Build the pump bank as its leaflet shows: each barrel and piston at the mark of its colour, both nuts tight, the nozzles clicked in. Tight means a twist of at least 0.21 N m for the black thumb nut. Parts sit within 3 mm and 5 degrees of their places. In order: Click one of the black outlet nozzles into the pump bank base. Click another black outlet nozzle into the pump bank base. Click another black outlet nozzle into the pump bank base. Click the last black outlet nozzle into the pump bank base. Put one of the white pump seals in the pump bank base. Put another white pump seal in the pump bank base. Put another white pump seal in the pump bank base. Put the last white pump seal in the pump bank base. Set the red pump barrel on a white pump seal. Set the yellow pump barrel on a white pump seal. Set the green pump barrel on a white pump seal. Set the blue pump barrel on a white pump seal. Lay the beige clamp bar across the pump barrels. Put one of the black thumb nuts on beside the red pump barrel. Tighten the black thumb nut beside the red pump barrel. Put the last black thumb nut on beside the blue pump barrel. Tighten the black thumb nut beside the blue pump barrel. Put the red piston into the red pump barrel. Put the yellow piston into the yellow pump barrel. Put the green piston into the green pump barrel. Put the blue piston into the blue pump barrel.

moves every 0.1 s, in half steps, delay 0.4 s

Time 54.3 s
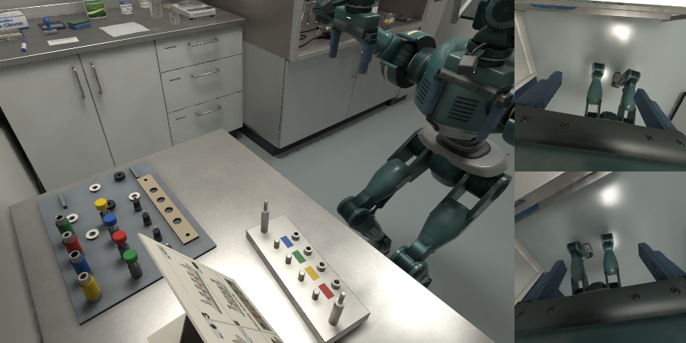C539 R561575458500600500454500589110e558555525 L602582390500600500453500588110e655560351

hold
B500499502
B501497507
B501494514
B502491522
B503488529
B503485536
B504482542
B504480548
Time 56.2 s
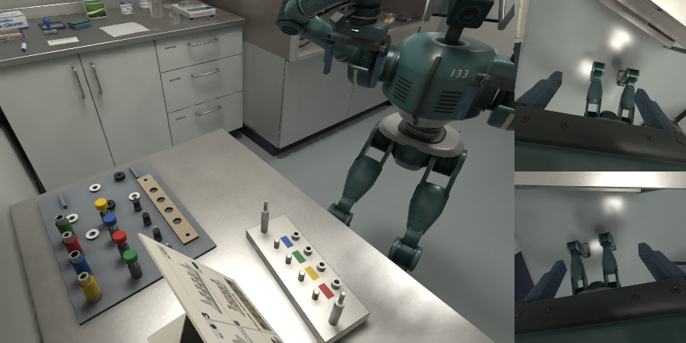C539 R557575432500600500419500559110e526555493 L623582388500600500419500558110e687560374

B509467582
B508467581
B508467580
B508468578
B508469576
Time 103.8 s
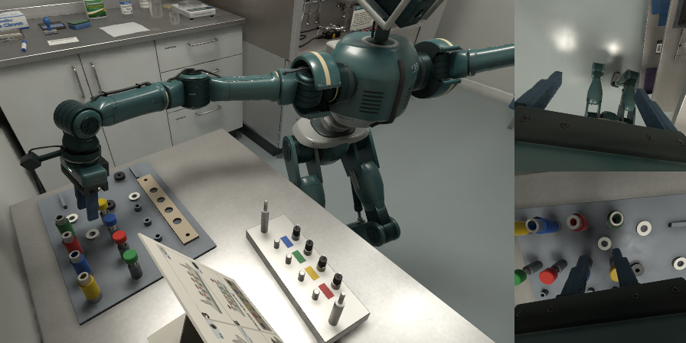C539 R409631369485597483428501569038e461588440 L660582415500600500406500465110e706560463

hold
R503512497
R501522493
R502522495
R501516497
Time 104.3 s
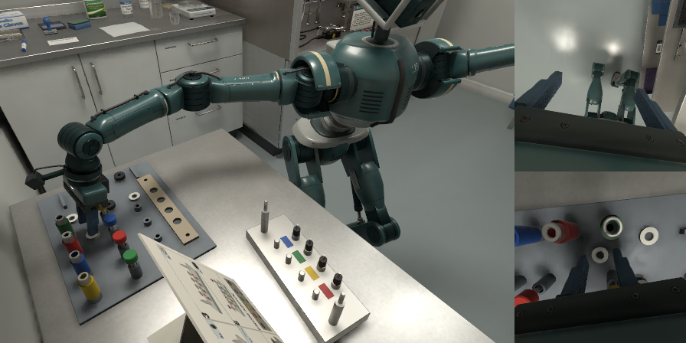C539 R407641369484597482429501570038e461589439 L660582415500600500406500465110e706560463

R500514500
R500514500
hold
hold
hold
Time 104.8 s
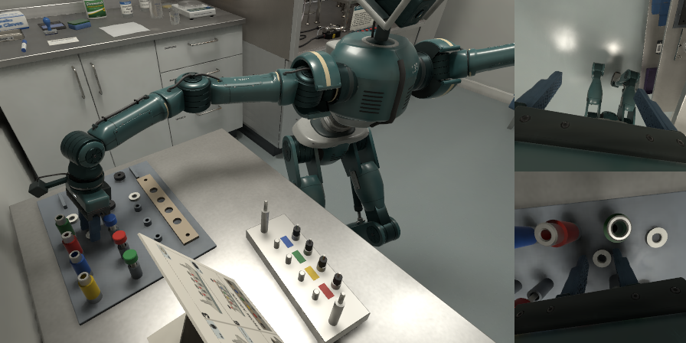C539 R407646368484597482429501570038e461589438 L660582415500600500406500465110e706560463

hold
R500500500500500500462
hold
hold
hold
R500496500
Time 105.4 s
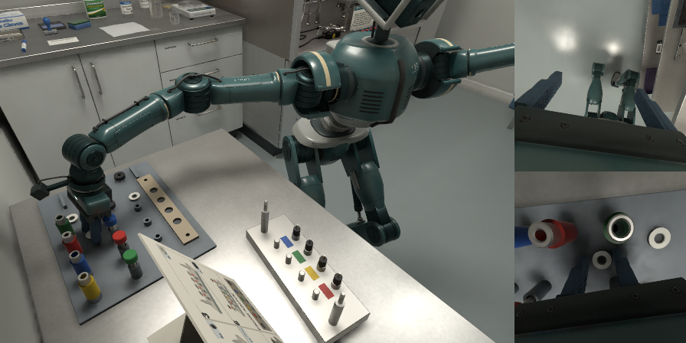C539 R407647368484597482429501570038e461589438 L660582415500600500406500465110e706560463

R500476500
R500452500
R505428497500496500500
R517412494501494502500e499500498
R538414487501492502500e500502500
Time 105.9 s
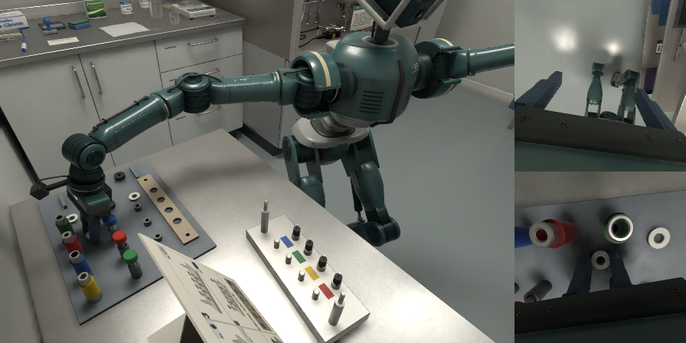C539 R407646368484597483429501570027e461589438 L660582415500600500406500465110e706560463

R559428479500490500500
R580452474500488500500
R594474470500488500500
R600492469500488500500
R602504468501486497500
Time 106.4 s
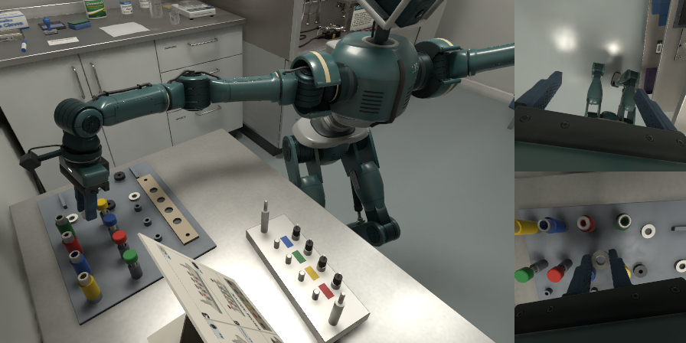C539 R413625366484597481425501566027e461589438 L660582415500600500406500465110e706560463

R601512466501486497500
R603514466501486497500
R604512467500484500500
R604512467500484500500
R601512466499486498500
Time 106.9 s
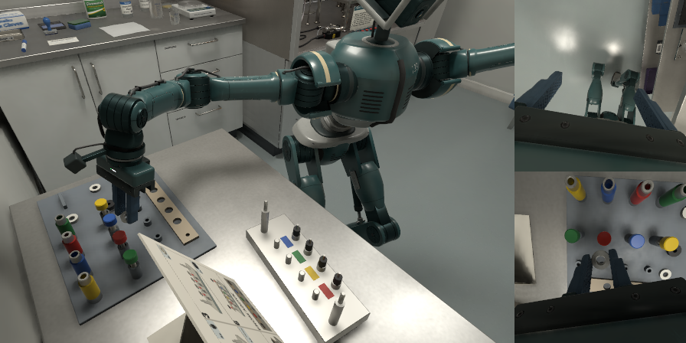C539 R439620358486597480418500557027e460588440 L660582415500600500406500465110e706560463

R601510466499486498500
R599510467500484500500
R599510467502484499500
R601510466501486497500
R602510468499486498500
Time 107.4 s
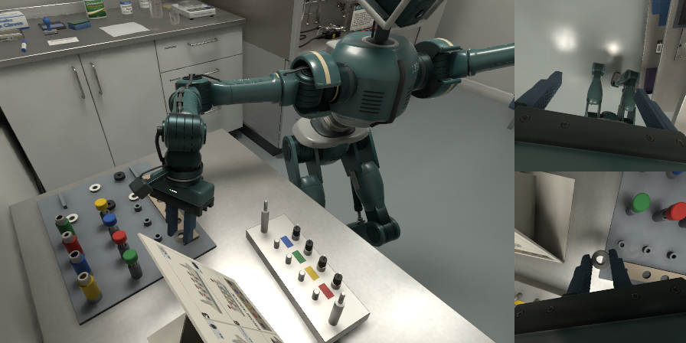C539 R468624348489597478411500545027e462589434 L660582415500600500406500465110e706560463

R600510469500486500500
R599510467500488500500e535506442
R599510467500488500500e539504440
R599510467500488500500e546506441
R596512469499490498500
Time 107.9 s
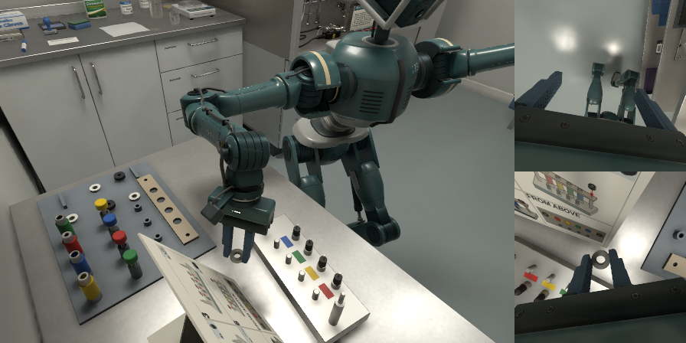C539 R496626339493597477405501532027e468592420 L660582415500600500406500465110e706560463

R589514472499490498500
R565522479
R540526486498498501500
R517518494
hold
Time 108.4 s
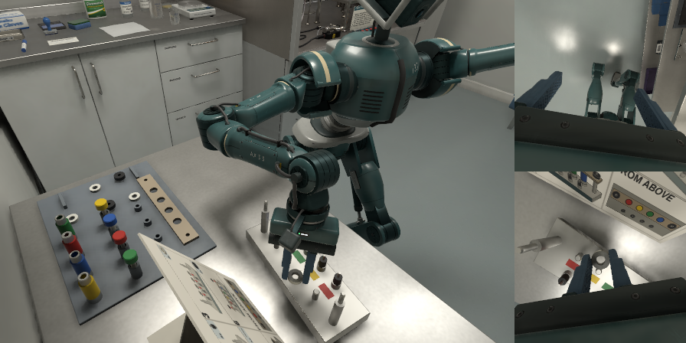C539 R523629331496597477402501521027e480594403 L660582415500600500406500465110e706560463

hold
hold
hold
hold
R497502499
hold
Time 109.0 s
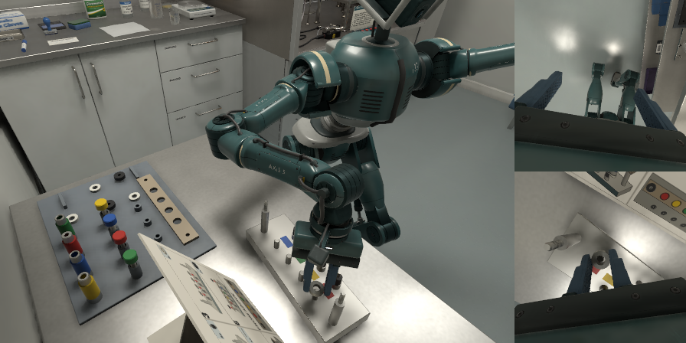C539 R531633328496597476402501519027e485596398 L660582415500600500406500465110e706560463

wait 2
R505504502
R509510505
R506516504
R501516502
R500520500
R500524500
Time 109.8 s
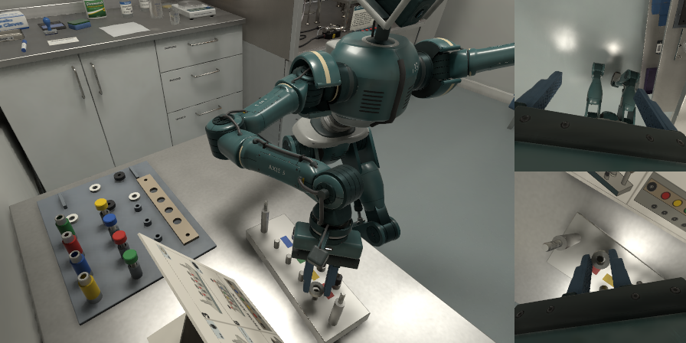C539 R531634328496597476402501519027e485596398 L660582415500600500406500465110e706560463

R500520500
R500512500
R500506500
hold
hold
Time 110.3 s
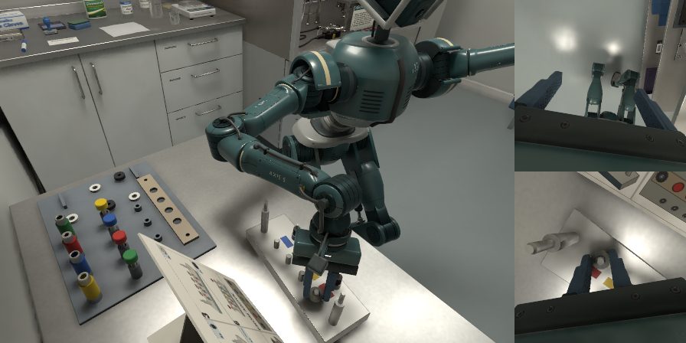C539 R532640328496597476402500519027e485598399 L660582415500600500406500465110e706560463

R500500500500500500514
R500500500500500500511
hold
hold
R500496500
R500476500
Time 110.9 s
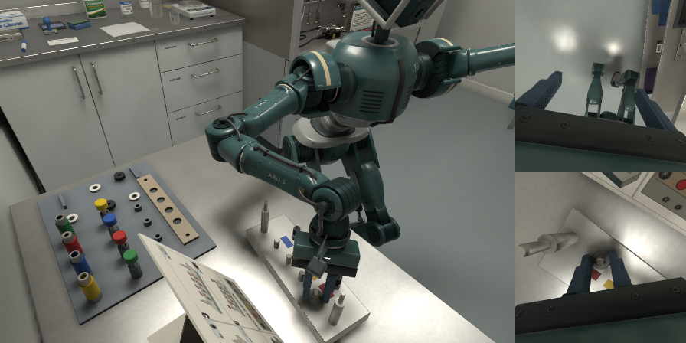C539 R532641328496597476402500519027e485598399 L660582415500600500406500465110e706560463

R496456502
R476450509500502500500
R451452518500508500500
R427464527498512501500
R410476533498514501500
